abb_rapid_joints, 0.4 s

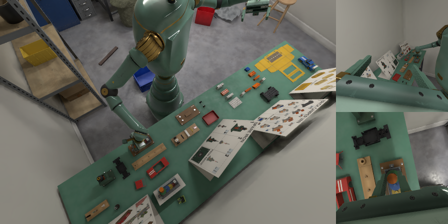R joints -42 48 30 96 63 -93 -46, 143 -653 66, -15 -35 -93, -90 44 -2, 30. L joints 36 57 -6 103 -68 83 -96, 437 249 520, 17 -98 -7, -93 -14 -34, 110. Torso joints 433. Base. Camera 398 -698 1092, -17 34 -93, 87 49 2
T_ROB_R: MoveAbsJ [-41.6,48.2,30.5,96.1,63.2,-92.5,-46.1], vmax, fine, tool0;
T_ROB_R: g_MoveTo 30.1;
T_ROB_L: MoveAbsJ [36.0,56.6,-5.8,103.4,-67.8,83.0,-95.6], vmax, fine, tool0;
T_ROB_L: g_MoveTo 110.0;
Set_torso [433.0];
Set_base [0.0,0.0,0.0];

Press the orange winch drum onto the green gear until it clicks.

T_ROB_R: MoveAbsJ [-42.1,48.3,31.1,96.8,63.7,-93.1,-45.8], vmax, fine, tool0;
T_ROB_R: g_MoveTo 37.7;
Set_base [0.0,0.2,0.0];
